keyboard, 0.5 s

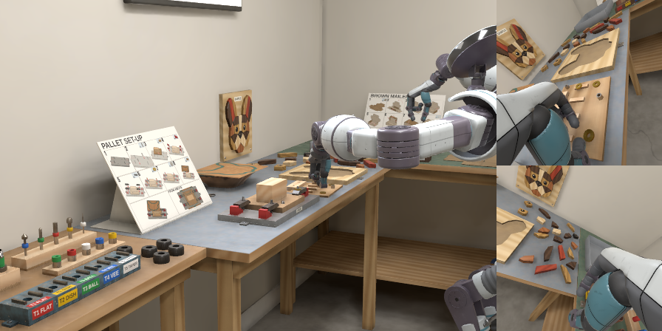R 739 331 2927, 0 100 0, -75 1 66, 14, tips 22 34 153, 23 82 155, 8 55 93. L 255 524 2391, -2 100 4, 19 4 -98, 9, tips 25 -37 133, 26 -79 135, 9 -55 92. Base. Camera 555, 0 18 98, 100 1 0

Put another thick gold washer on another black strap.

L> d13 f21 w6 x1
